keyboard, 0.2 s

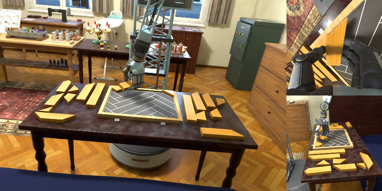R -41 531 1255, -21 96 20, 66 29 -69, 46, tips 0 -36 175, 30 34 178, 0 33 178, -30 33 178. Camera 612, 4 43 90, 100 -8 0

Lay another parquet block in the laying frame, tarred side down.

> a5 f1 w2 x14
